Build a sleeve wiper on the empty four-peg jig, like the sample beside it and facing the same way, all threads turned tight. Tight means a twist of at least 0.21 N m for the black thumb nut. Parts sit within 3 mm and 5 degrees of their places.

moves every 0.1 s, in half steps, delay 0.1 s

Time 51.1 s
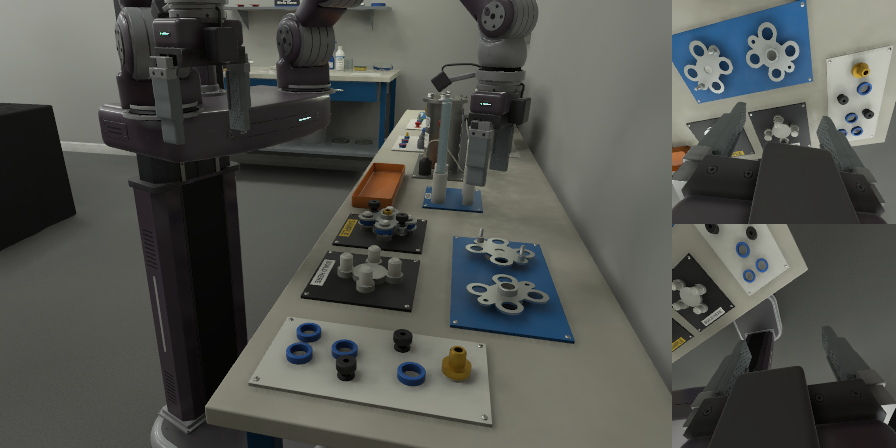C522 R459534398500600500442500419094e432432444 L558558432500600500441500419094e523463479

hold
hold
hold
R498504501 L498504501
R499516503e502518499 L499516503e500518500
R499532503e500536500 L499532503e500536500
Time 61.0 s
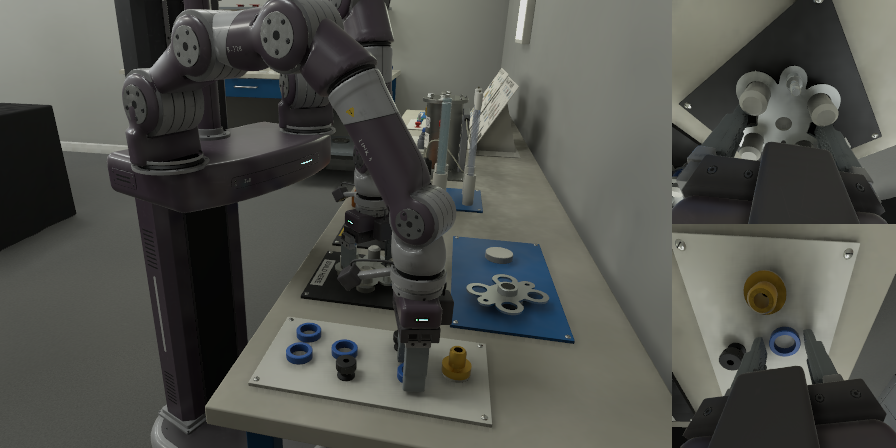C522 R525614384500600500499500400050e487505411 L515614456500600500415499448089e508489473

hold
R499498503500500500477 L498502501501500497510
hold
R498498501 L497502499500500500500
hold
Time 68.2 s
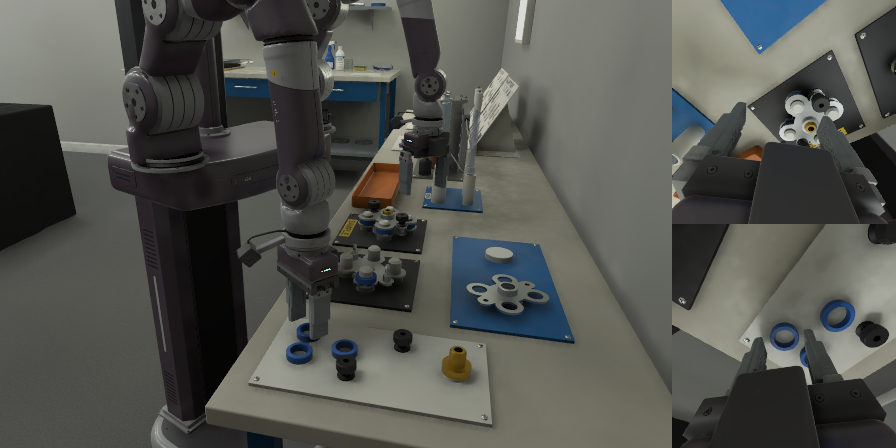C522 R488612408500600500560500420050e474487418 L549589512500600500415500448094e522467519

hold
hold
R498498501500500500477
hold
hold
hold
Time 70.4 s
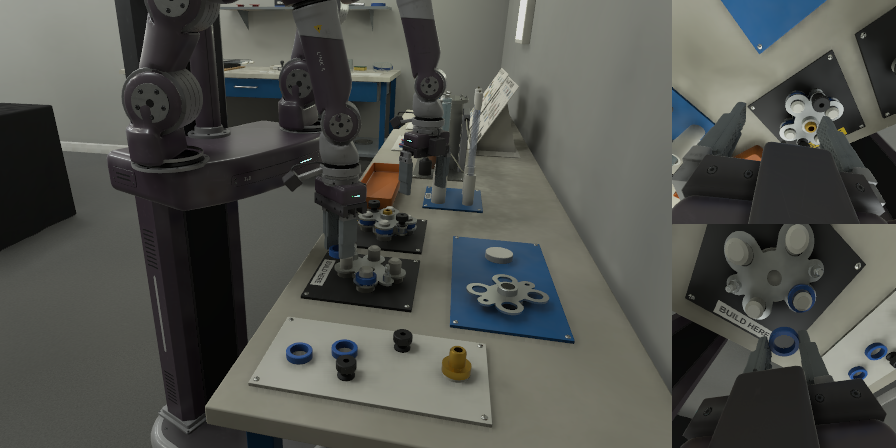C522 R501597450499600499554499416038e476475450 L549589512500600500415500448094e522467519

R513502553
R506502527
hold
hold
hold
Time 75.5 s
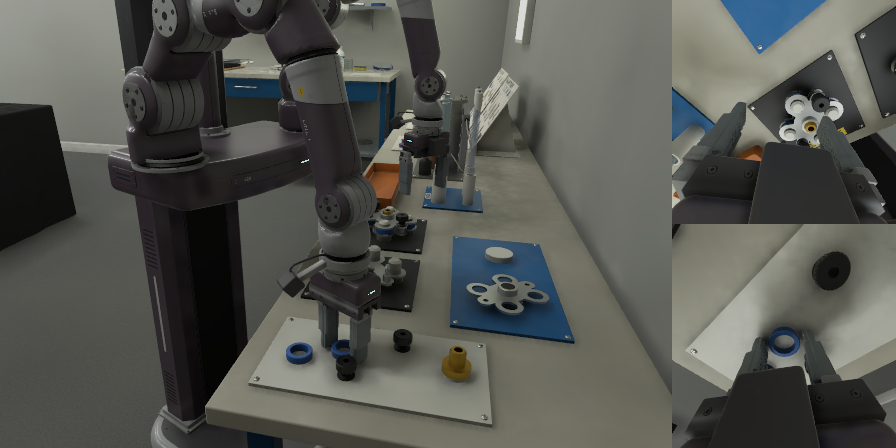C522 R502614397500600500573500431037e478494414 L549589512500600500415500448094e522467519

hold
R498488501
R498468501
R502440506
R505412516500502500500
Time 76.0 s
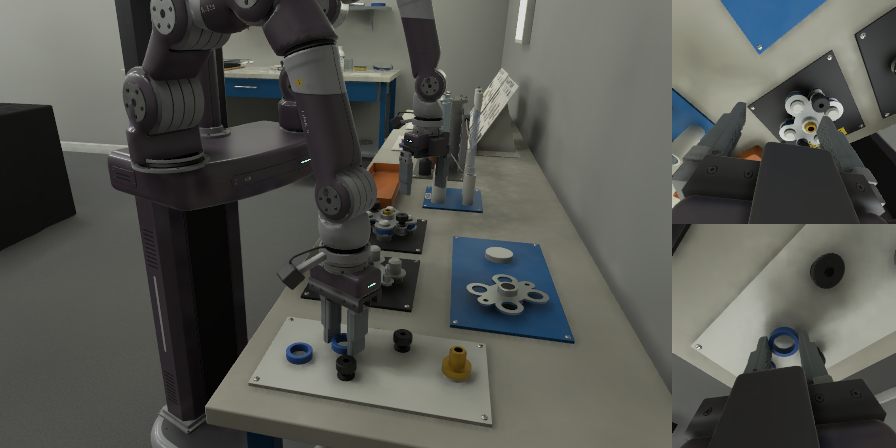C522 R502610397500600500573500431037e477491415 L549589512500600500415500448094e522467519

R518418546500506500500
R534454585501512502500
R549486614501516502500
R552498624501516502500
R553500625502516499500
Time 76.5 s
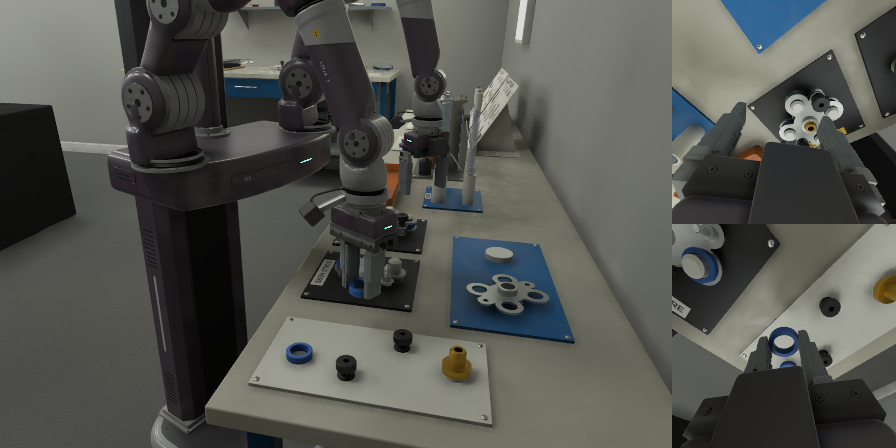C522 R510597416500600499566499425037e477480428 L549589512500600500415500448094e522467519

R552500624502516499500
R551502622502516499500
R546504618502516499500
R540504601503512498500
R529502574503510498500
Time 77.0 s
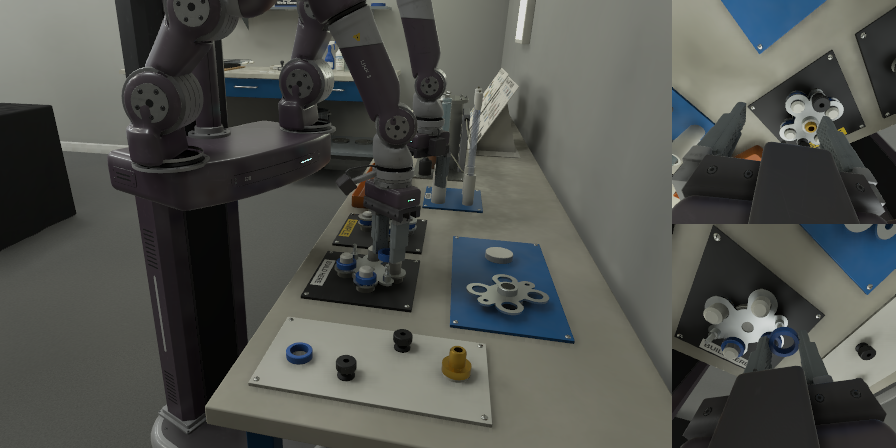C522 R524598447499600498555499417037e485482448 L549589512500600500415500448094e522467519

R519500543
R505500518
hold
hold
hold
R500514500
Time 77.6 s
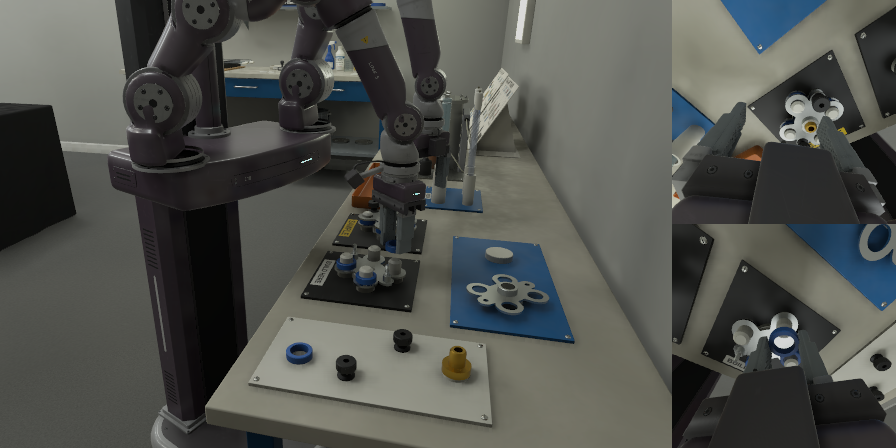C522 R527598455500600500552500415037e487484454 L549589512500600500415500448094e522467519

R500532500
R499540498
R497540499
R497536499
R497538499
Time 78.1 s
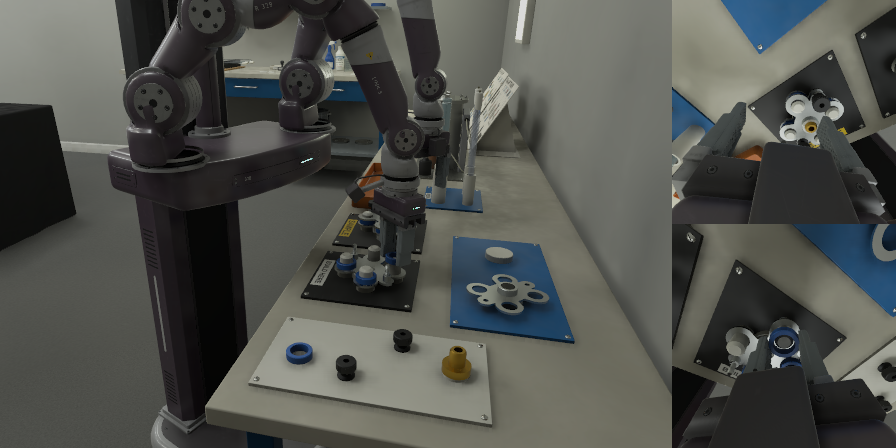C522 R527605454500600500552500415038e490489454 L549589512500600500415500448094e522467519

R500528500
hold
hold
hold
R498502501500500500510
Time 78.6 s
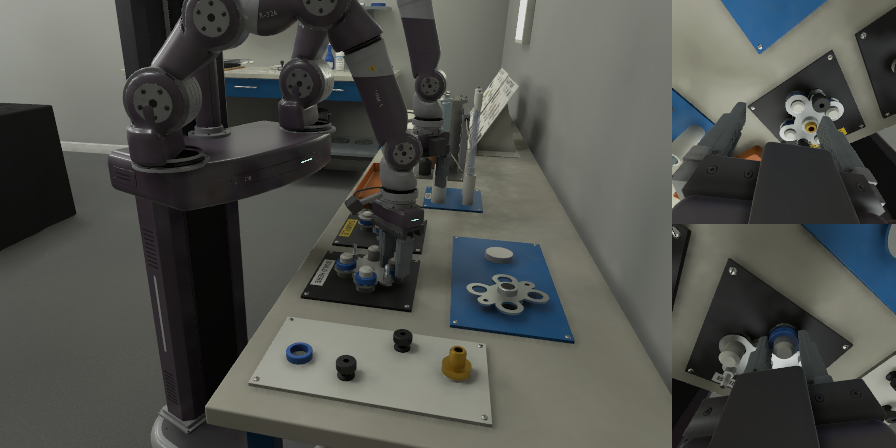C522 R527610454500600500552500415037e492492454 L549589512500600500415500448094e523467519

R498502501500500500509
R499496498
R499478498
R495460496
R485442484
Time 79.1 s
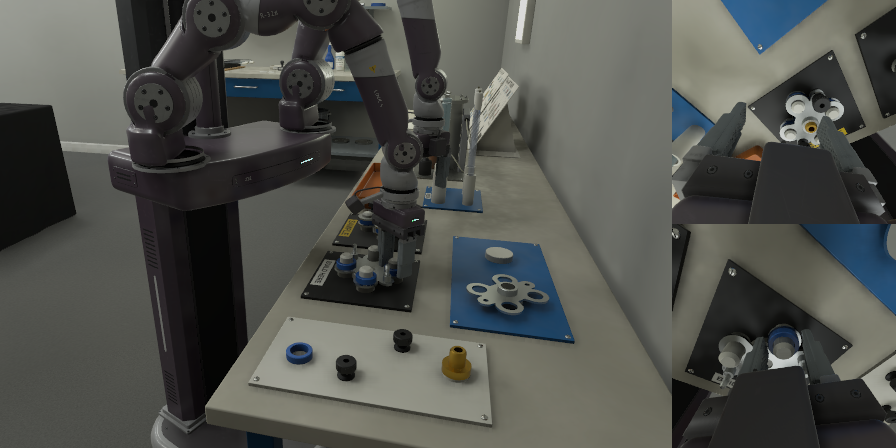C522 R527609454500600500552500415046e491492454 L549589512500600500415500448094e522467519

R473434465
R454454437
R437482412501500502504
R429498399
R426500398
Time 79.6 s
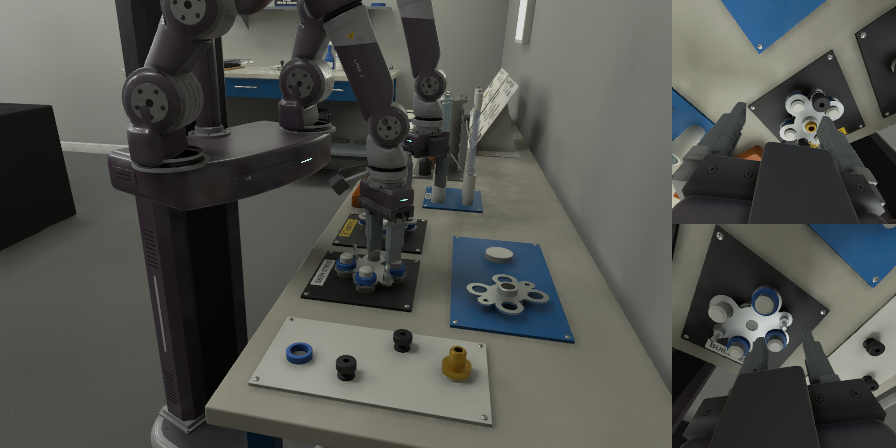C522 R519597442500600500553500415050e482481446 L549589513500600500415500448094e522467519

R425500396
R426502398
R426508398
R427514400
R430516405
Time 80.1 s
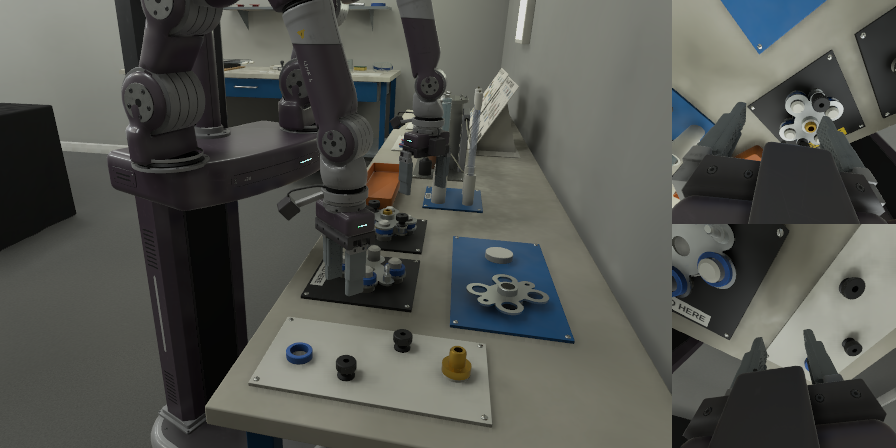C522 R500598415500600501553501415050e473478428 L549589512500600500415500448094e522467519

R436516413
R450512435
R466508455
R483504478
hold
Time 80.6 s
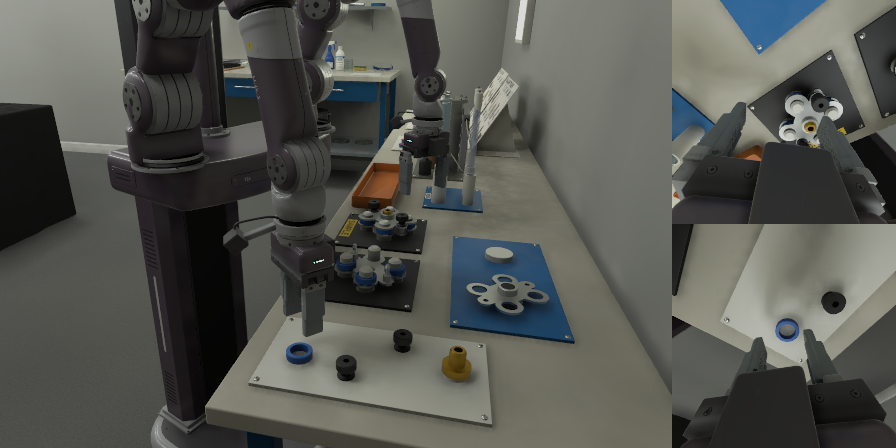C522 R487602396500600501553501415050e466481415 L549589512500600500415500448094e522467519

hold
hold
R497510499
R497524499
R497540499
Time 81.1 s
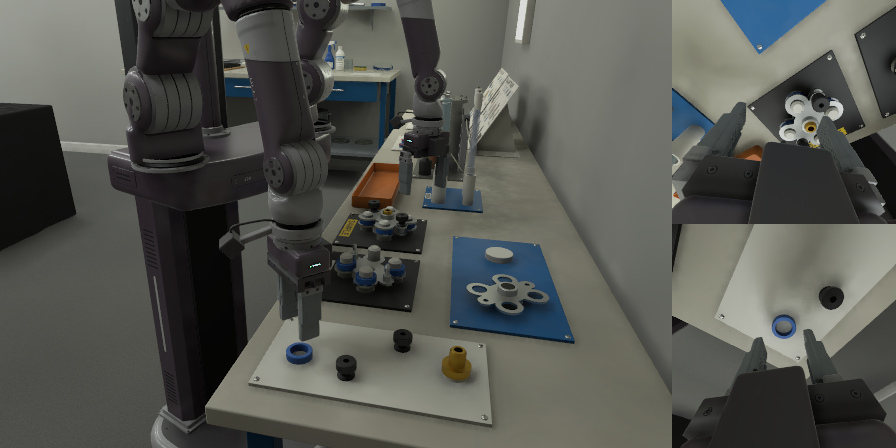C522 R486603395500600500553500415050e466482414 L549589512500600500415500448094e522467519

R498546501
R498542501e520532480 Le498500501
R498530501e517524486
R497516502e508514495
R498504501e502506499
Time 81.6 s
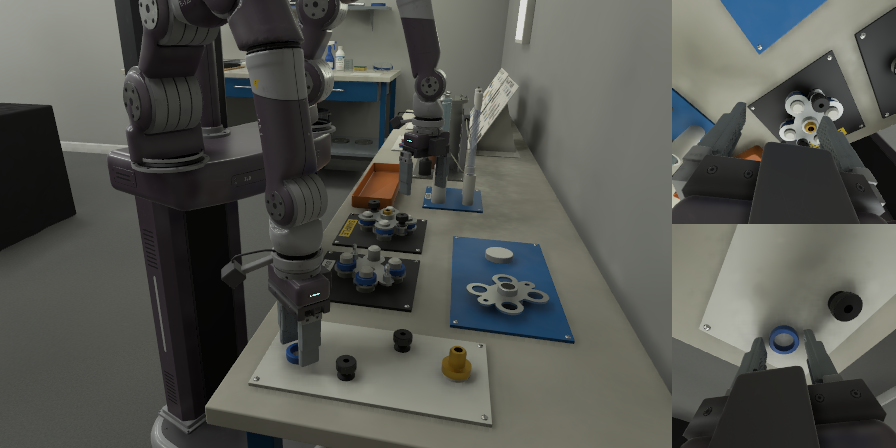C522 R486613395499600500552501415050e470490409 L549589512500600500415500448094e522467519

Re501500502
hold
R498498501499500498477
hold
hold
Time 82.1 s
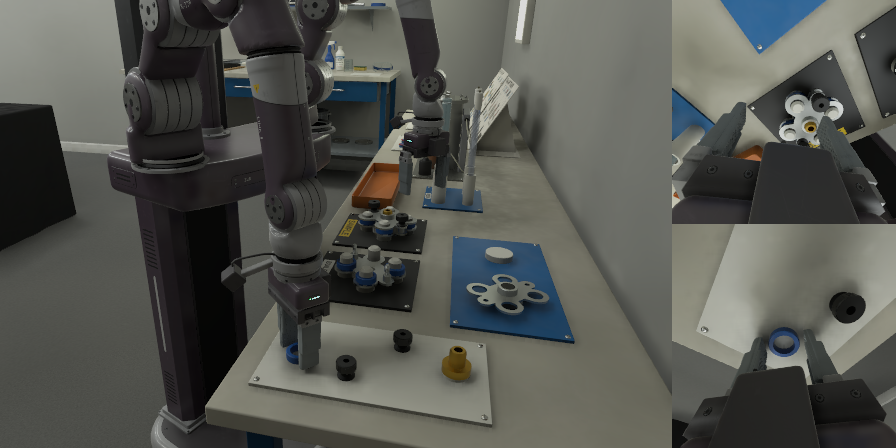C522 R486614395500600500553500415050e470490409 L549589512500600500415500448094e522468520

hold
hold
hold
hold
hold
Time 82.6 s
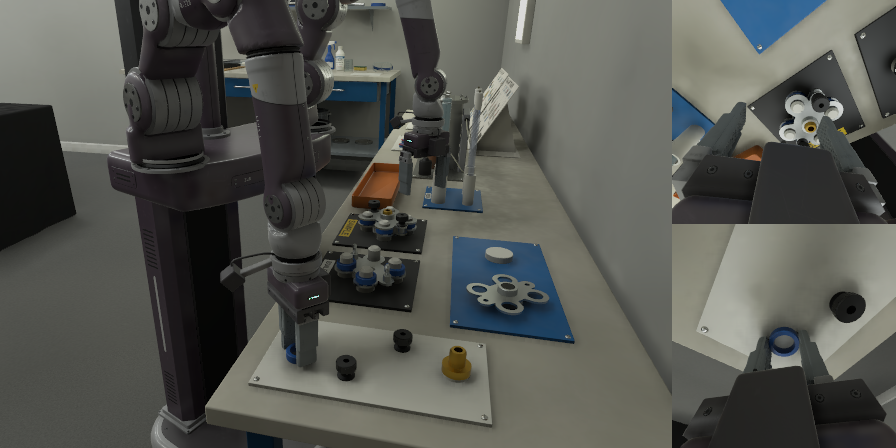C522 R486614395500600500552500415038e470490409 L549589512500600500415500448094e522468520

R498496501
R498478501
R499454503
R506424513
R514408532
R530434571501500502500
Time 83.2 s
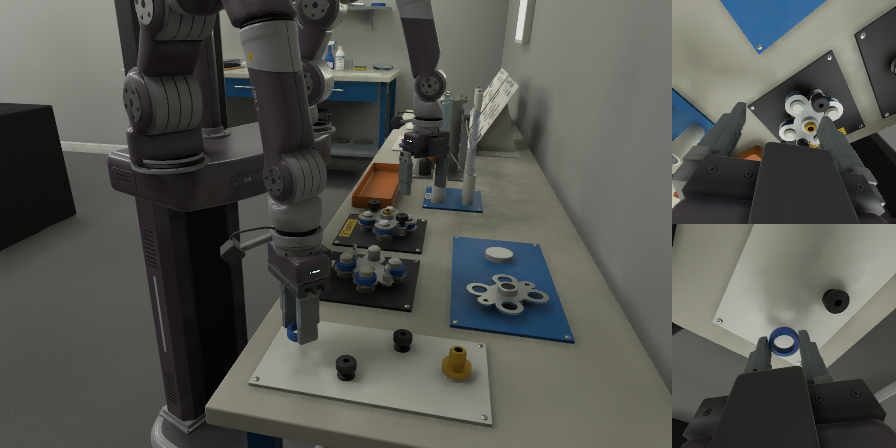C522 R487603396501600499552499415038e467483413 L549589512500600500415500448094e522468520

R545474609
R556496626
R556500629
R554500630
R554500630
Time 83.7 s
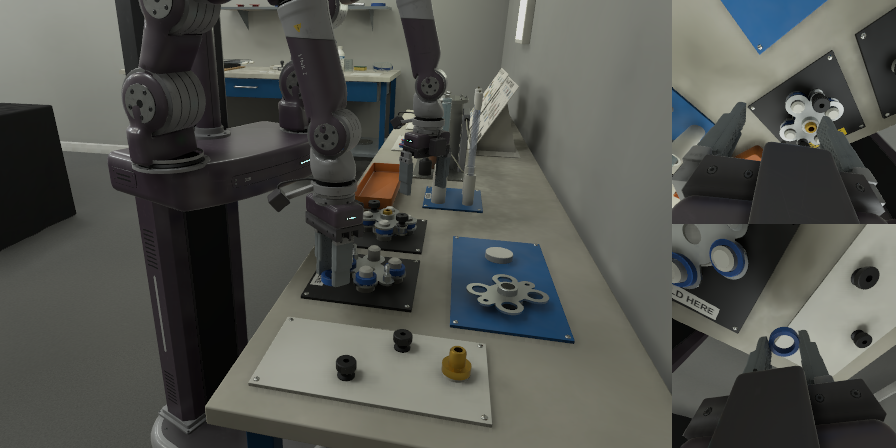C522 R499597425499600499552499415038e473476433 L549589512500600500415500448094e522468519

R556502629
R555504627
R553504625
R549502618502500499500
R537502593
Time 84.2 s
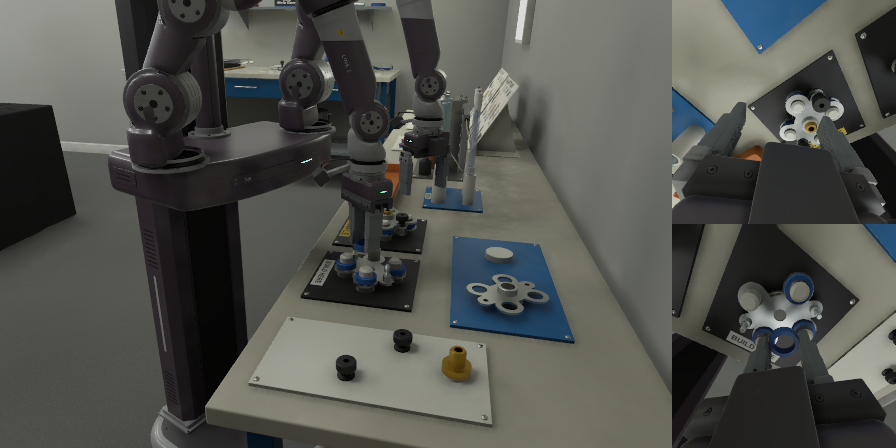C522 R514597457499600499552499415038e480478454 L549589512500600500415500448094e522468519

R525502563
R511502531
R502500511
hold
hold
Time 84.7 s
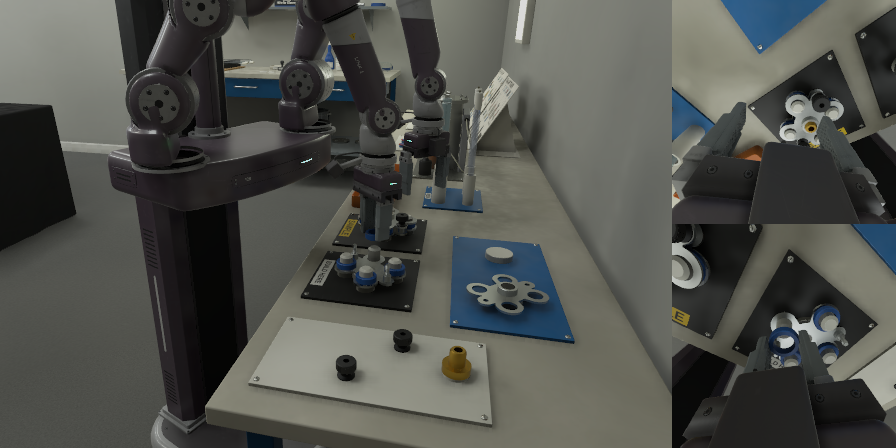C522 R518598469500600499552500415038e483481463 L549589512500600500415500448094e522468519

R499514498
R499532498
R497540499502500499500
R497540499
R497536499
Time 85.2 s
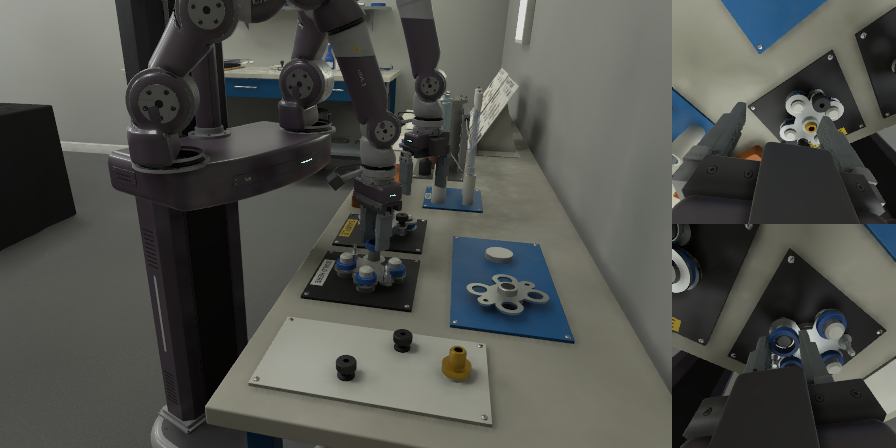C522 R518604469500600500552500415038e486485463 L549589512500600500415500448094e522468519

R499532498
R500522500
hold
hold
R500502500500500500510
R500502500500500500508
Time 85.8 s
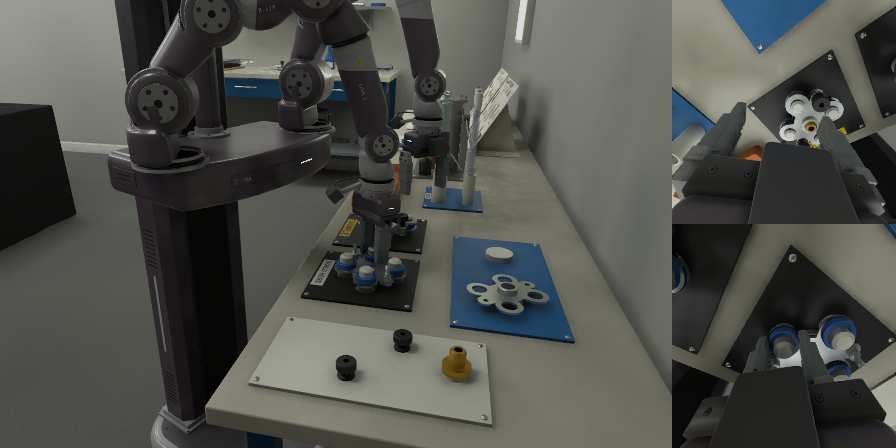C522 R518610469500600500552500415038e489490463 L549589512500600500415500448094e522468519

hold
R497498499
R497494499
R497480499
R498462497
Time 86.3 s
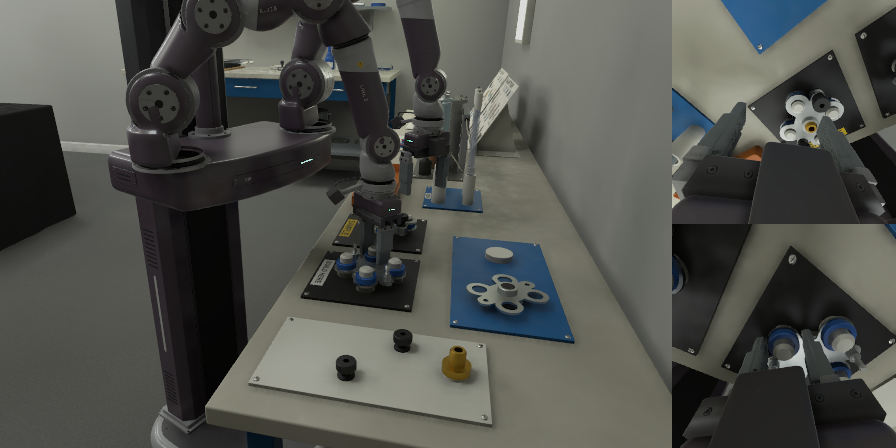C522 R519610469500600500552500415046e489490463 L549589512500600500415500448094e522468520

R503442479
R509434456
R519454423
R526482394500500500490
R529498380
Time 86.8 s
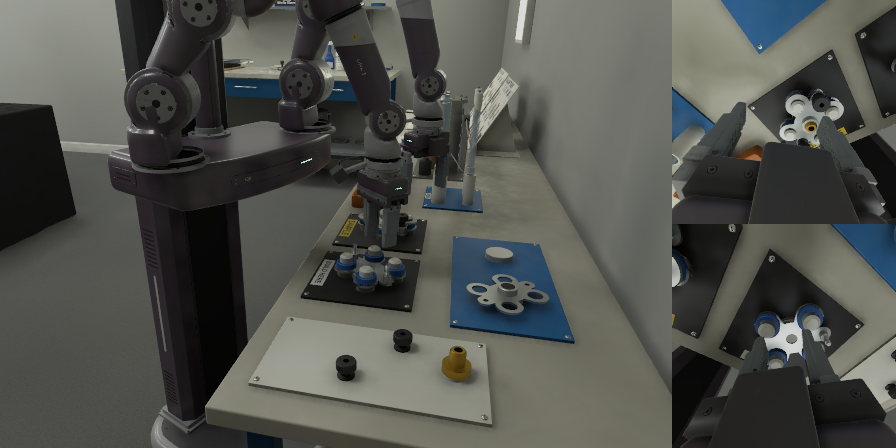C522 R521597460500600500552500415046e484481457 L549589513500600500415500448094e522468519

R531500377
R530500378
R530500378
R530500378
R530502378
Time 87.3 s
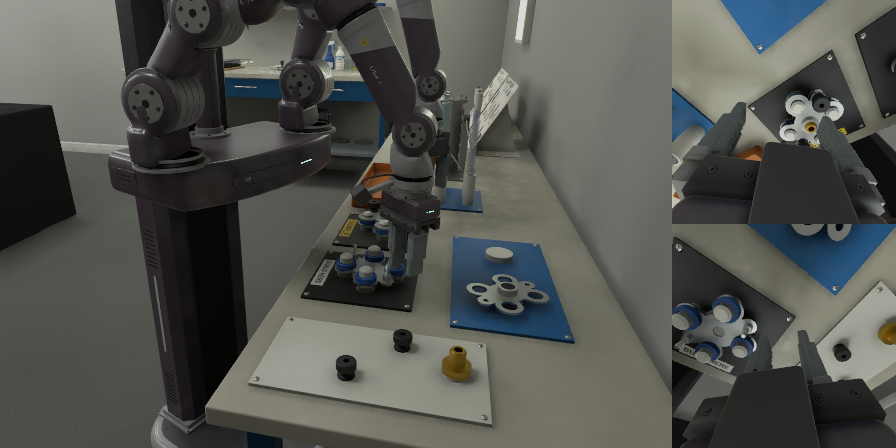C522 R530597429500600501552501415036e487486438 L549589512500600500415500448094e522468520

R530506378
R530506378
R529506383
R525506393
R520506417
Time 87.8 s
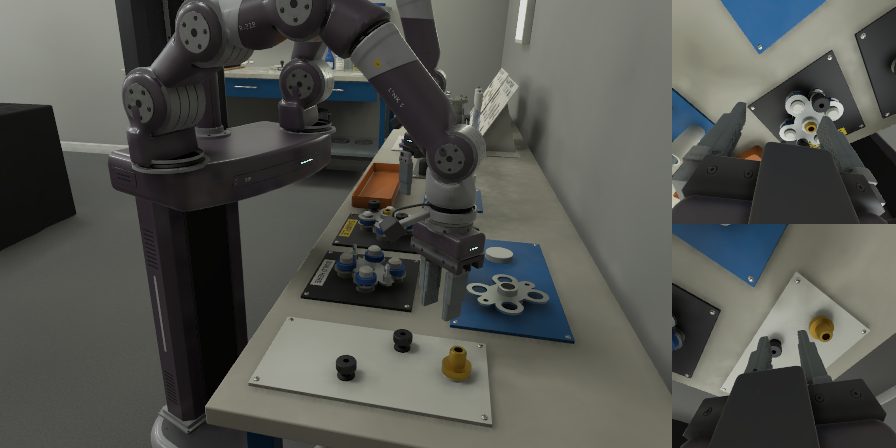C522 R538598398500600501552501415036e490497421 L549589512500600500415500448094e522468520

R513504446
R506500472
hold
R499498498
hold
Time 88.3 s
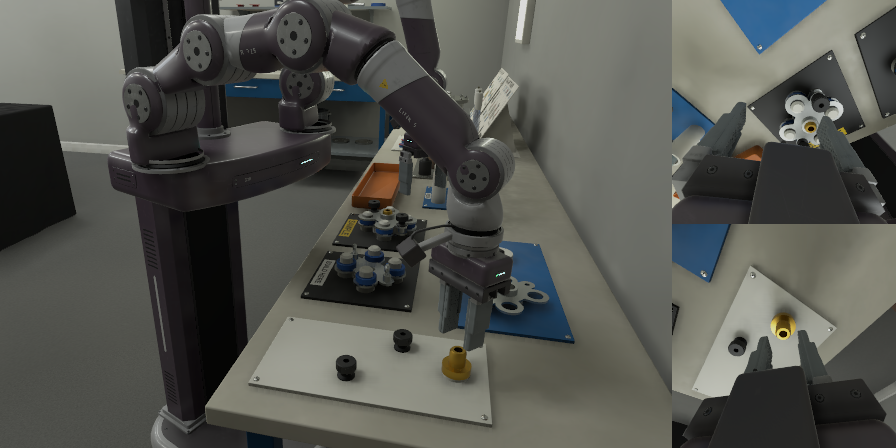C522 R541599385500600500552500415036e490505415 L549589512500600500415500448094e522467520

R498500501
R498508501
R499518503
R499530503
R499538503
R497534502
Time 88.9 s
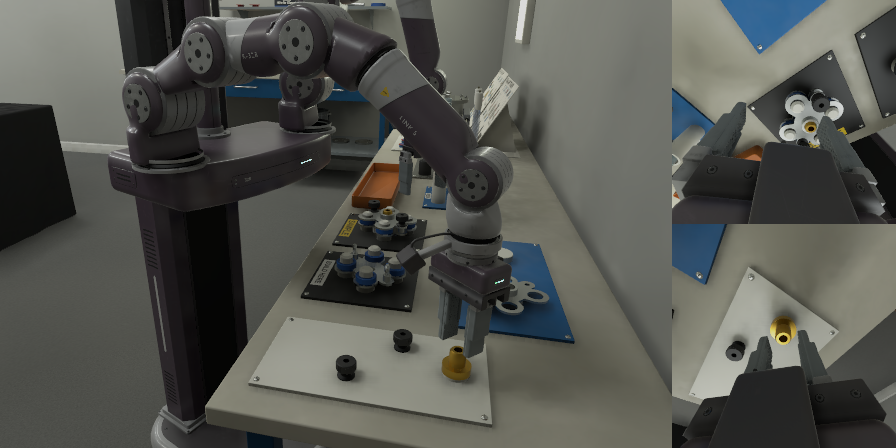C522 R541603385500600500552500415036e491508414 L549589512500600500415500448094e522468520

R497526502
R497512499
hold
hold
R498498501
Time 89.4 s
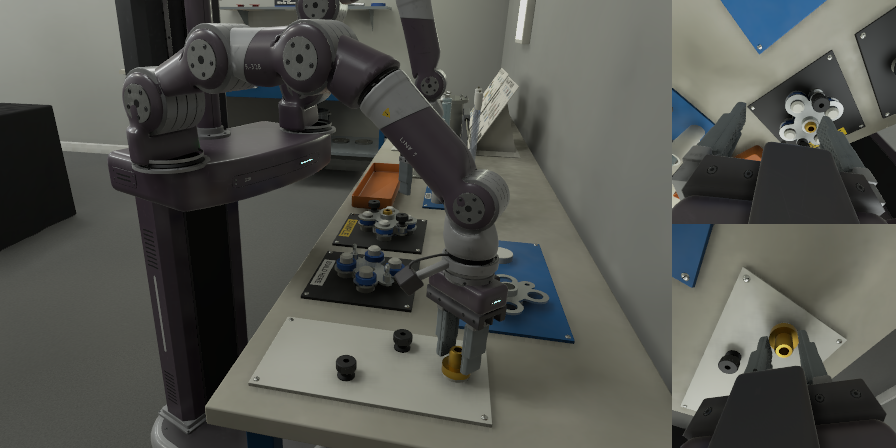C522 R541609385500600500552500415036e492512414 L549589512500600500415500448094e522468520

R498498501500500500477
hold
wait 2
R498494501
R498478501
R498456501
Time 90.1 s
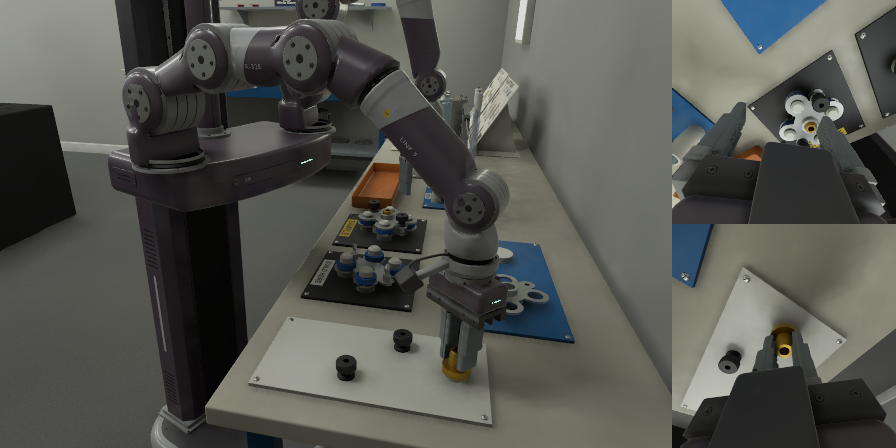C522 R541609386500600500552500415022e492512414 L549589512500600500415500448094e522468520

R495424511
R488406529
R475430567
R461468605
R454492623
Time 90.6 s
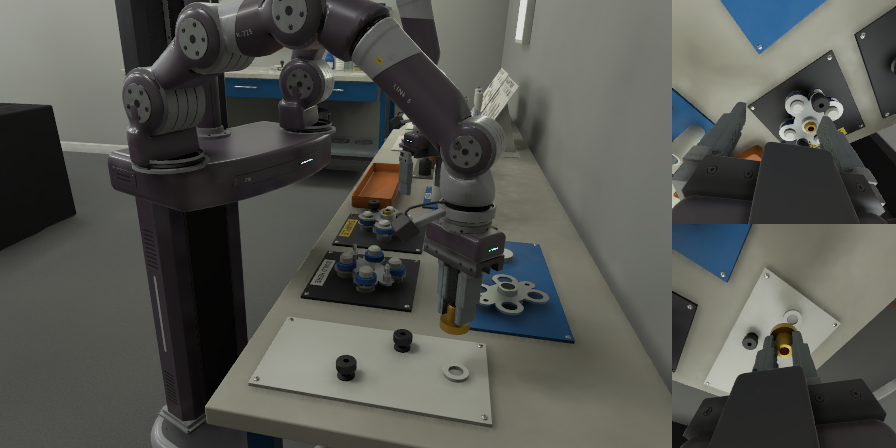C522 R539593392501600500552499415022e488496419 L549589512500600500415500448094e522468520

R454496626
R454498626501500502500
R454498626
R454500626
R454502626
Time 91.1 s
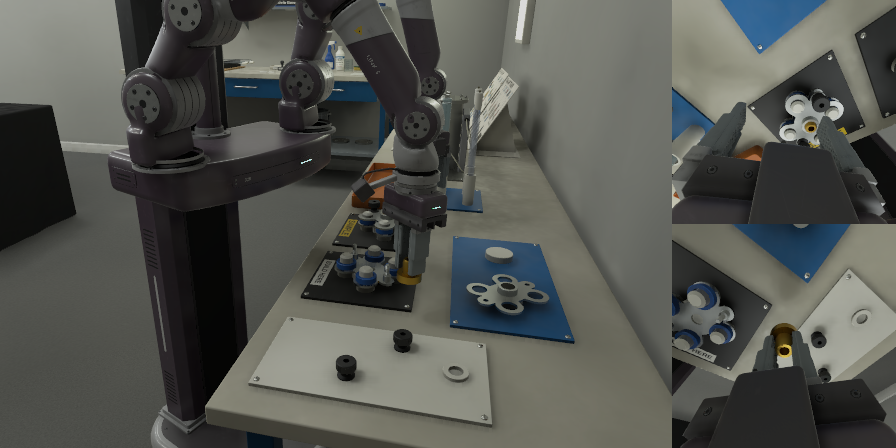C522 R528592424500600499552499415022e483482437 L549589512500600500415500448094e522468520

R455504621
R458504611
R466502587
R476500559
R486500530
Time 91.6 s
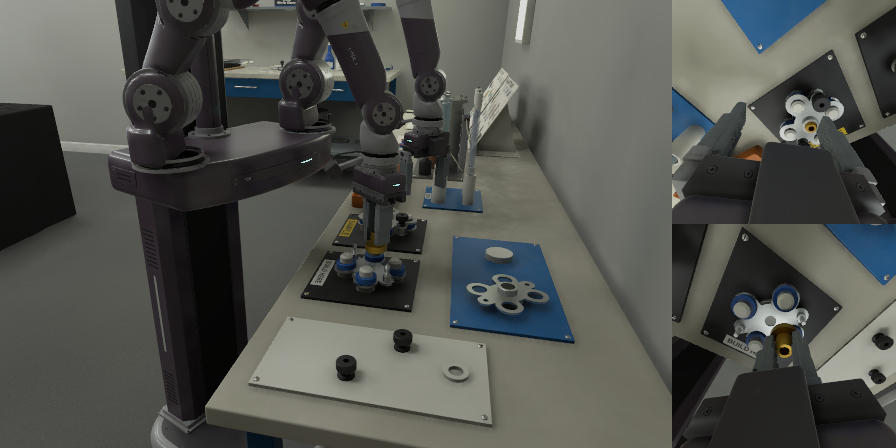C522 R517593453500600499552499415022e480478453 L549589513500600500415500448094e522468519

hold
hold
hold
R497514499
R497530499
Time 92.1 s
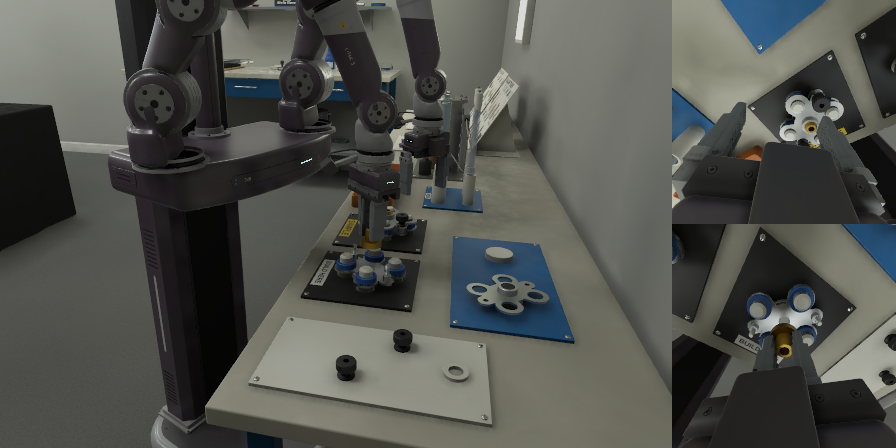C522 R516594457500600500552500415022e479477455 L549589512500600500415500448094e522468519

R499544498
R499550498
R497542499
R497526499
R496510501
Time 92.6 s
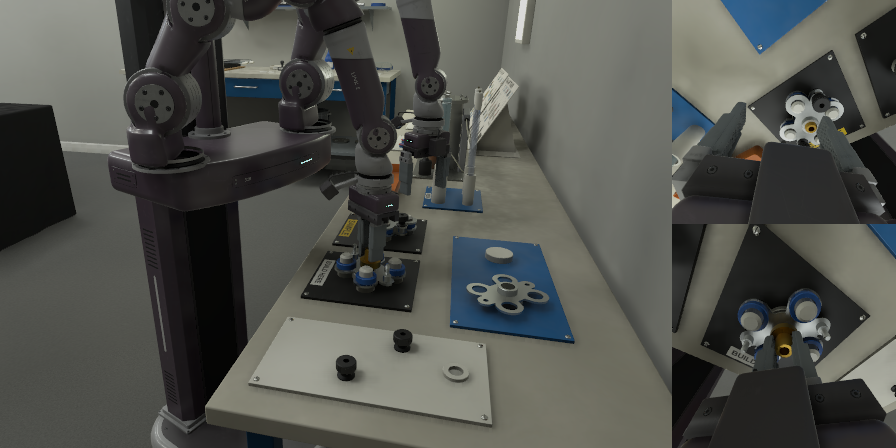C522 R516605457499600500552500415022e485485455 L549589512500600500415500448094e522468520

hold
hold
hold
R497498499500500500512
hold
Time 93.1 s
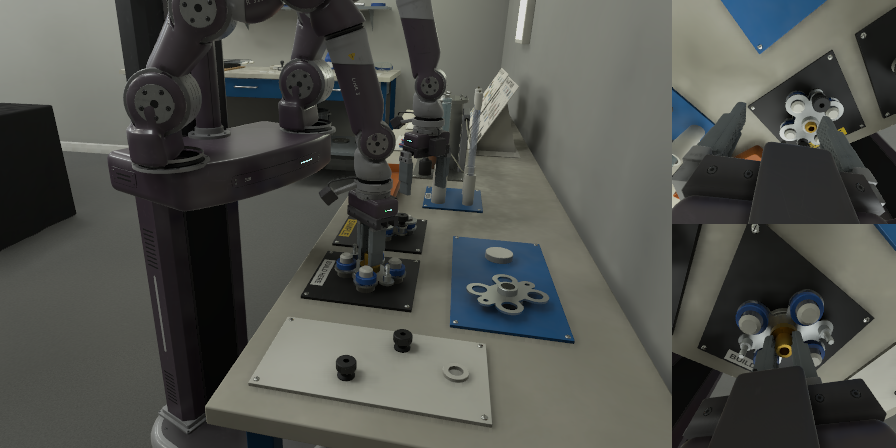C522 R516606457500600500552500415027e486486455 L549589512500600500415500448094e522468520

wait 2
R497496499 L498498497
R499480498 L503502483500492500500
R500462493500496500500 L510504465500480500500
R505456456500474500500 L518510436500464500500
R512462416500448500508 L526514411499450498500
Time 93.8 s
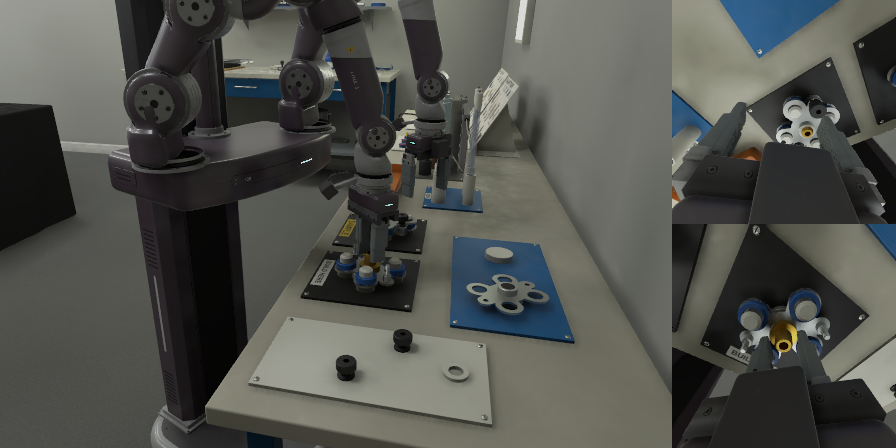C522 R516603457500600500553500415034e484483455 L550590509500600500418500442094e523469517

R515478385500430500500 L532518393499440498500
R518492371500420500500 L535520386499434498500
R518502366499416498500 L536520383499432498500
R516508368499418498500 L536518383499434498500
R516514372497420499500 L534518384497434499500
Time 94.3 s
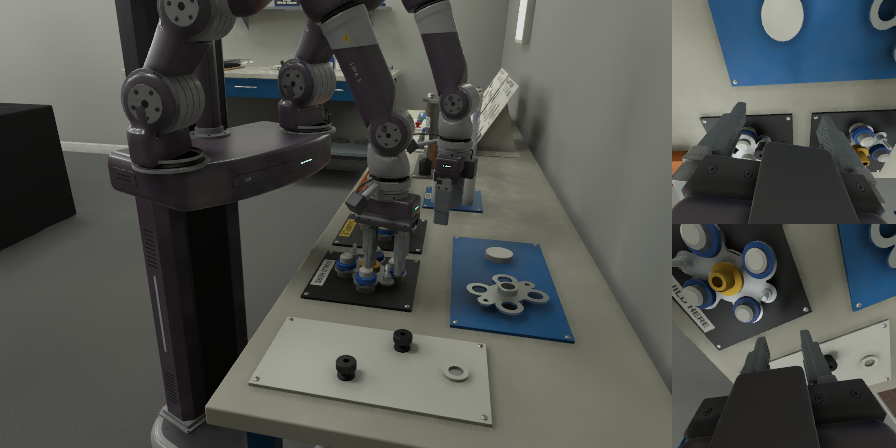C522 R520598428500600501592500461042e483483438 L559595482500600501459501409094e528477501

R516518382497426499500 L536518383497432499500
R513516407497442499500 L537516382499432498500
R509512437497462499500 L536514383498434497500
R502506467497480499500 L535510389496436498500
L531510401496442498500
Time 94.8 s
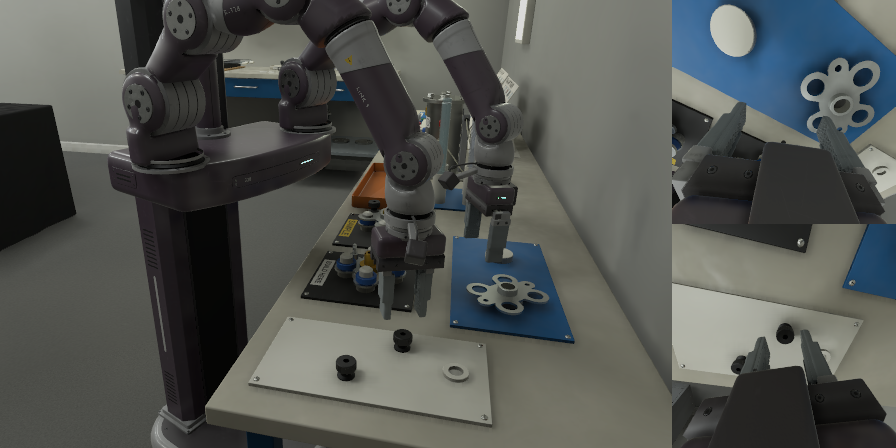C522 R524602402500600501599500517042e484491422 L568600451500600501519501402094e532492484

L524508424499454498500
L516504449499470498500
L509500473497484499500
hold
hold
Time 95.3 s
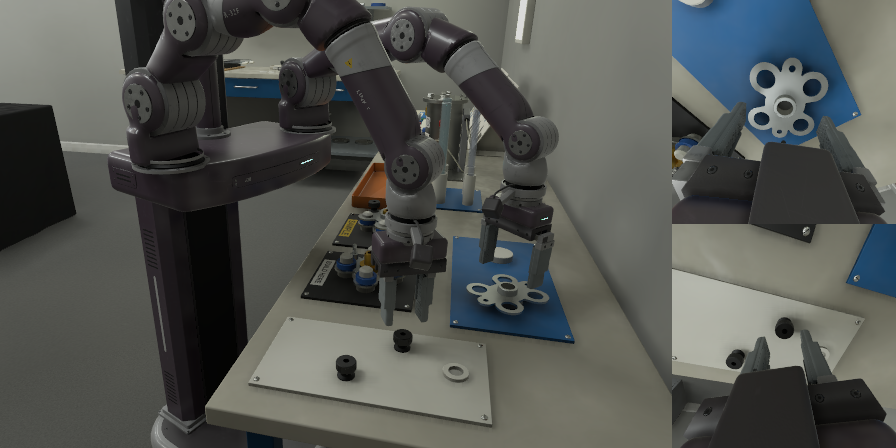C522 R524602400500600500598500520042e484492422 L574602434500600501552501415094e534506476

L499498503
hold
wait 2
L499498503
hold
hold
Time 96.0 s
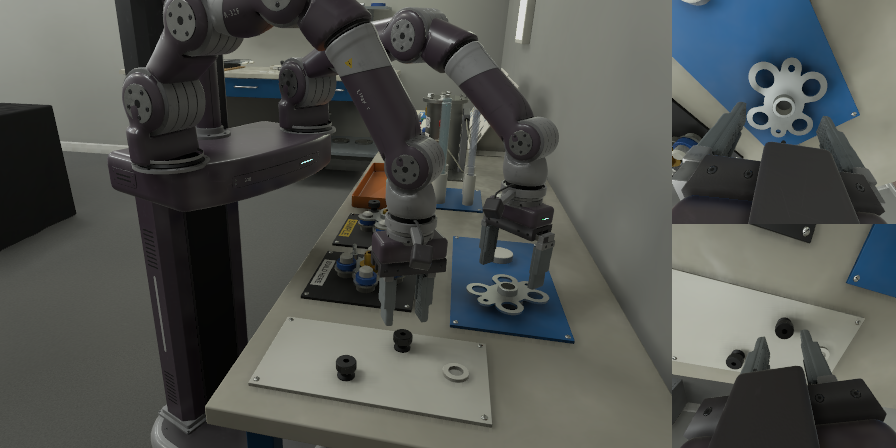C522 R524602400500600500598500520042e484492422 L574602434500600500552500415094e534506476

hold
L498510501
L499524503
L499538503
L499546503
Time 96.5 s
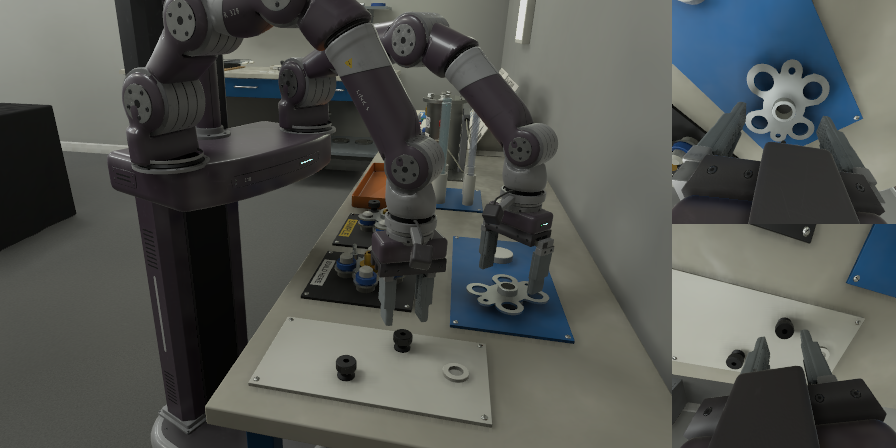C522 R524602400500600500598500520042e484492422 L574605434500600500552500415094e534508475

L498542501
L498532501
L498516501
hold
hold
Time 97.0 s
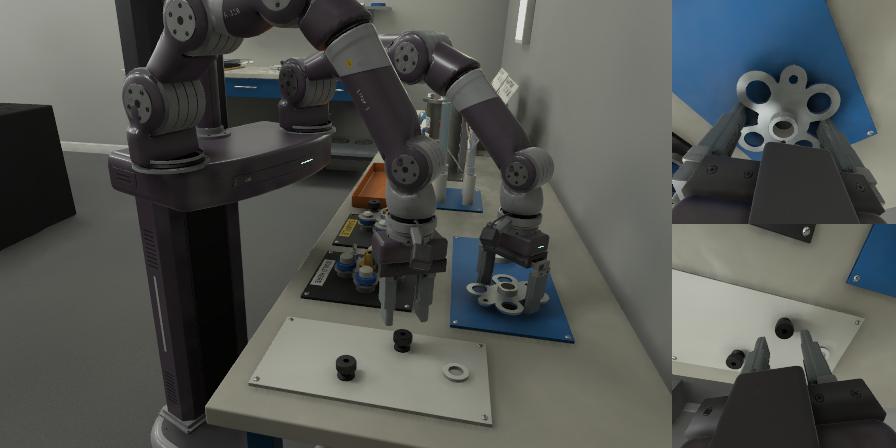C522 R524602400500600500598500520042e484492422 L574614434500600500552500415094e536515474

L498498501499500498476
hold
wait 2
L498494501
L498478501
L497456502500502500500
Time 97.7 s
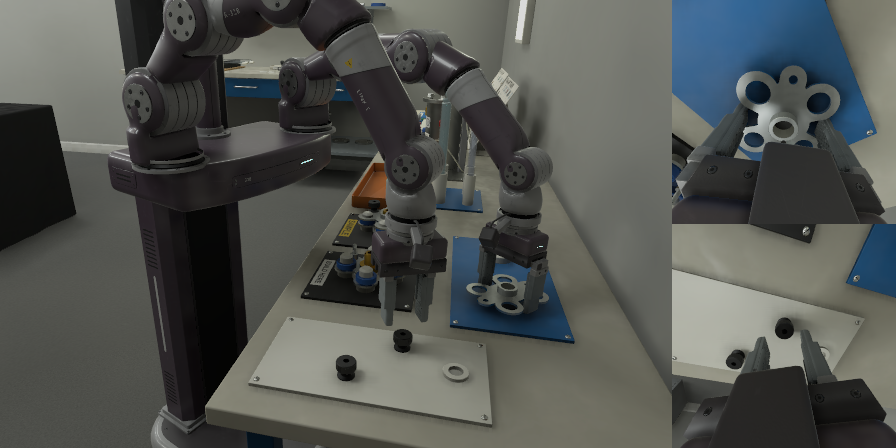C522 R524602400500600500598500520042e484492422 L574614434500600500552500415089e536514474

L486426507500510500500
L467410512500524500500
L429434527501552502500
L393472541501580502500
L376494548501594502500
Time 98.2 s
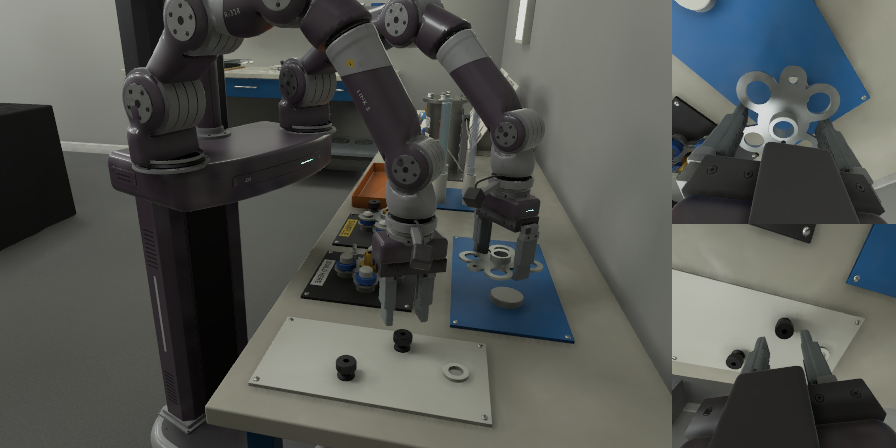C522 R524602400500600500598500520042e484492422 L567598436501600499534499406089e530497477

L372498548501596502500
L372504548502596503500
L374508549502594503500
L378512547501592502500
L387514543501584502500
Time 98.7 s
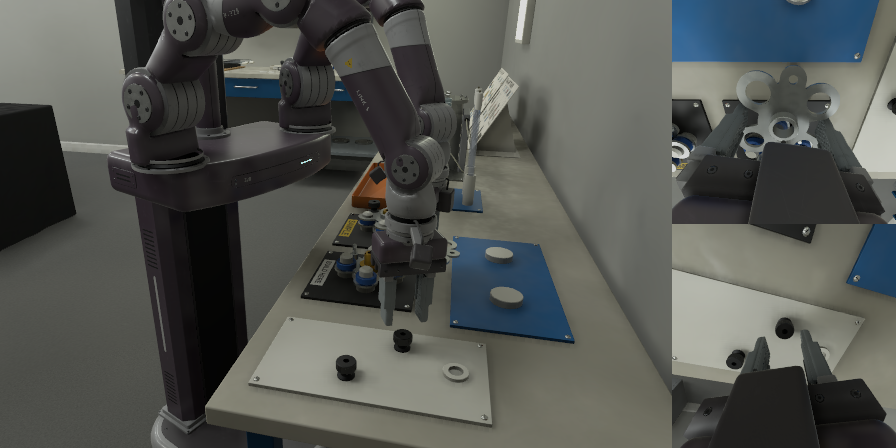C522 R524602400500600500598500520042e484492422 L535599449501600499452500412089e514482481

L413514535501566502500
L440510525501544502500
L468504514501524502500
hold
hold
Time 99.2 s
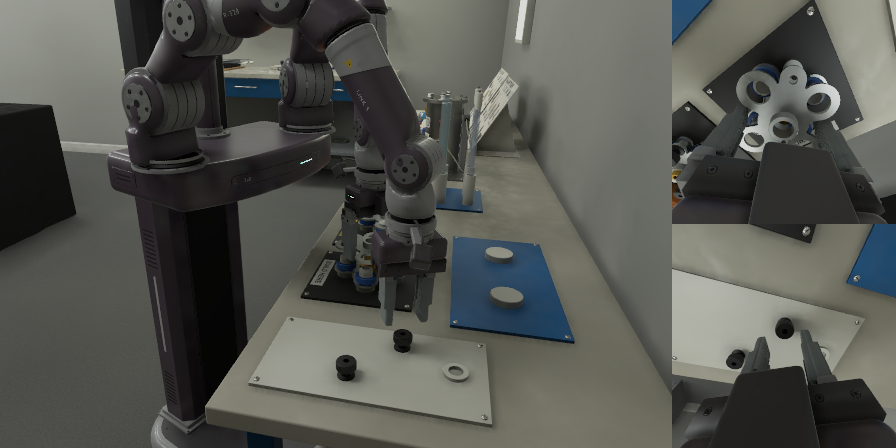C522 R524602400500600500598500520042e484492422 L515602456500600500415500448089e504480480

hold
R499506503 L498506501
R499516503 L498514501
R501528502 L498516501
R500534500 L498514501
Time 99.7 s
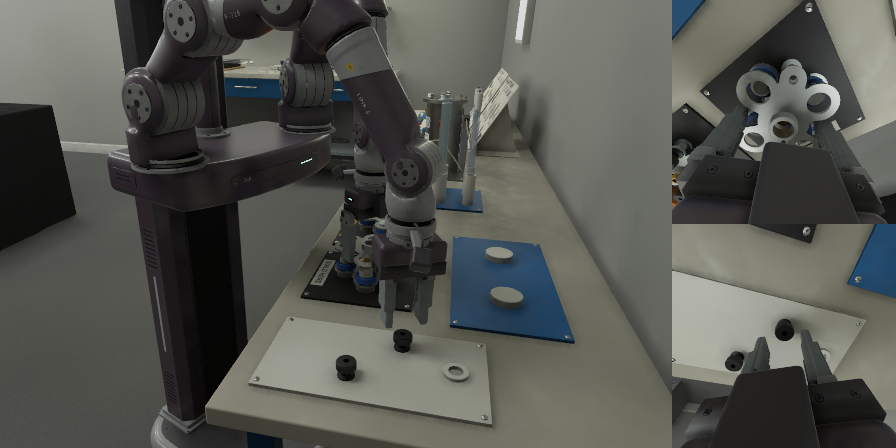C522 R524604400500600500598500520042e485493421 L515604456500600500415500448089e505481479

R498530501 L498516501
R498522501 L500518500
R499510503 L498518501
L498516501498500501500
L498510501
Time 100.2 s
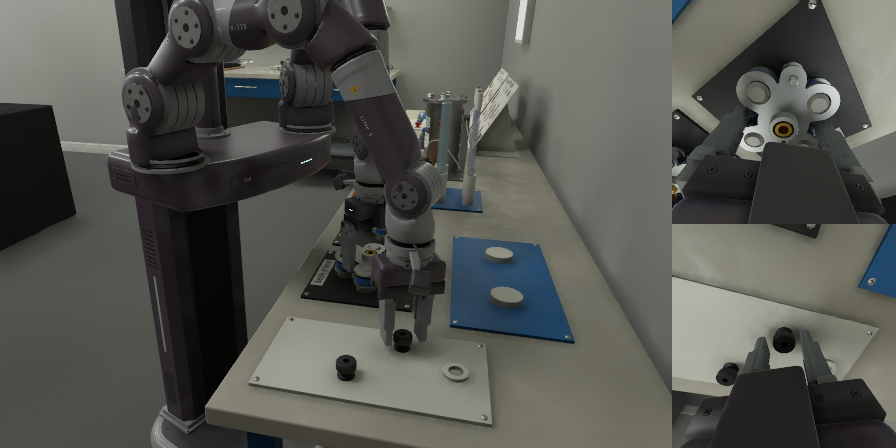C522 R525611400500600500598500520042e487498420 L515609456500600500415500448089e506485477

R498498501
hold
hold
R498498501502500499473 L498502501500500500510
hold
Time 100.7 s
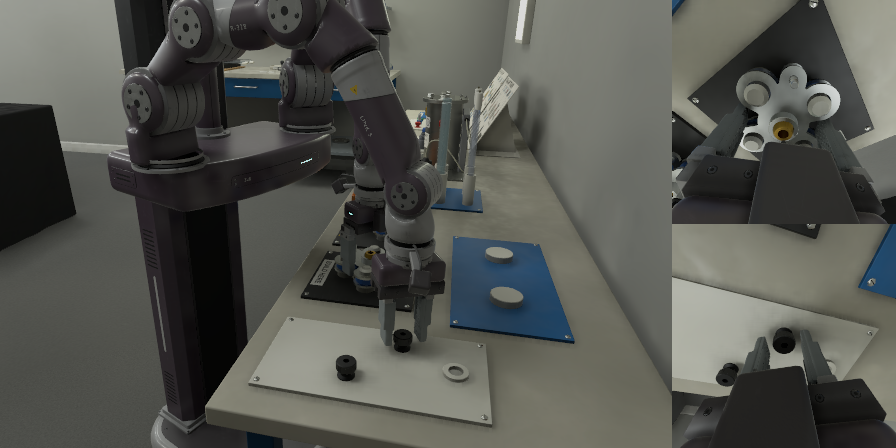C522 R525611400500600500598500520042e487498420 L515610456500600499415500448089e506486476

R498498501500500500500
hold
hold
hold
R498488501 L499488503
